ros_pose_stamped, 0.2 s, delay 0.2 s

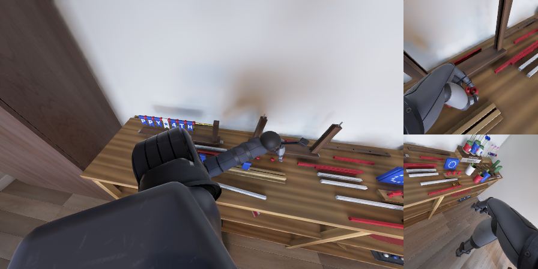R 511 -201 1177, 0 0 -100, 100 0 0, 96, tips 15 -12 123, 21 106 124, 4 106 125, -13 107 122, -28 104 102. L 574 301 938, 29 -34 -90, -71 -70 3, 8, tips 15 -29 124, 16 -61 125, 7 -44 63, -10 -42 56, -22 -41 52. Base. Head 70 46. Camera 78 76 1488, 24 65 -72, 94 -34 0
right_pose: {position: {x: 0.5112, y: -0.2007, z: 1.1766}, orientation: {x: -0.707, y: -0.707, z: 0.000, w: 0.000}}
right_gripper: {position: 0.0960}
right_thumb: {thumb_x: 0.0150, thumb_y: -0.0120, thumb_z: 0.1231}
right_index: {index_x: 0.0211, index_y: 0.1056, index_z: 0.1242}
right_middle: {middle_x: 0.0040, middle_y: 0.1063, middle_z: 0.1253}
right_ring: {ring_x: -0.0125, ring_y: 0.1067, ring_z: 0.1216}
right_little: {little_x: -0.0281, little_y: 0.1044, little_z: 0.1022}
left_pose: {position: {x: 0.5741, y: 0.3015, z: 0.9382}, orientation: {x: 0.900, y: -0.371, z: 0.205, w: 0.103}}
left_gripper: {position: 0.0085}
left_thumb: {thumb_x: 0.0151, thumb_y: -0.0292, thumb_z: 0.1244}
left_index: {index_x: 0.0160, index_y: -0.0609, index_z: 0.1254}
left_middle: {middle_x: 0.0065, middle_y: -0.0445, middle_z: 0.0629}
left_ring: {ring_x: -0.0097, ring_y: -0.0421, ring_z: 0.0563}
left_little: {little_x: -0.0219, little_y: -0.0414, little_z: 0.0516}
base: {forward: 0.0000, left: 0.0000, turn_left: 0.000}
head: {pan: 1.222, tilt: 0.801}

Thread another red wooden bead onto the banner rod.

right_pose: {position: {x: 0.5110, y: -0.2006, z: 1.1768}, orientation: {x: -0.707, y: -0.707, z: 0.000, w: 0.000}}
left_pose: {position: {x: 0.4904, y: 0.3709, z: 0.9883}, orientation: {x: 0.914, y: -0.376, z: 0.121, w: 0.096}}
left_gripper: {position: 0.0000}
left_thumb: {thumb_x: 0.0171, thumb_y: -0.0470, thumb_z: 0.1191}
left_index: {index_x: 0.0185, index_y: -0.0439, index_z: 0.1194}
left_middle: {middle_x: 0.0065, middle_y: -0.0446, middle_z: 0.0627}
left_ring: {ring_x: -0.0097, ring_y: -0.0424, ring_z: 0.0560}
left_little: {little_x: -0.0215, little_y: -0.0415, little_z: 0.0515}
head: {pan: 1.220, tilt: 0.800}
